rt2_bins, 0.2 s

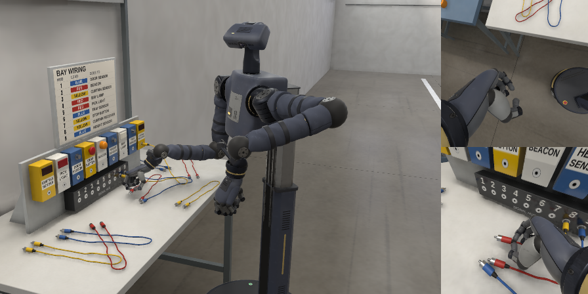R 530 -179 31, 24 41 -88, 86 -51 0, 0, tips 17 35 106, 19 54 108, 6 43 68, -9 40 60, -21 39 55. L 310 492 210, -50 -21 -84, -84 -12 53, 11, tips 17 -29 107, 18 -65 107, 7 -44 74, -10 -41 66, -21 -39 59. Base. Camera 797 1678 803, -33 -90 -29, -94 34 2

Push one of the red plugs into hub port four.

0 133 129 137 133 135 102 255 128 128 128 128 128 128 128 129 128 128 128 128 128 129 127 128 128 128 128 128 128 227 128 128 128 128 128 128 128 128 128 128 128 128 128 128 128 128 128 128
